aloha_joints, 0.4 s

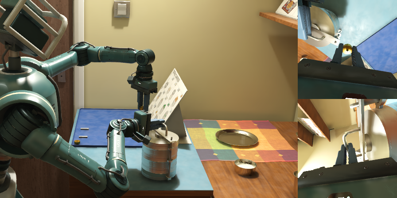R joints 50 5 -73 96 -26 -58 -17, 550 132 214, 91 40 -8, -8 -2 -100, 7. L joints 103 45 -95 89 99 -95 70, 506 243 242, 0 0 -100, -43 90 0, 24. Torso joints 375. Base. Camera 91 -1306 797, 26 92 -31, 97 -26 5
[1.803, 0.790, -1.655, 1.555, 1.729, -1.656, 1.214, 0.22, 0.873, 0.093, -1.279, 1.668, -0.453, -1.013, -0.303, 0.06, 0.375, 0.000, 0.000, 0.000]

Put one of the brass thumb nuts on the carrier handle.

[1.808, 0.647, -1.646, 1.389, 1.741, -1.672, 1.201, 0.00, 0.871, 0.093, -1.282, 1.664, -0.452, -1.010, -0.303, 0.00, 0.375, 0.000, 0.000, 0.000]
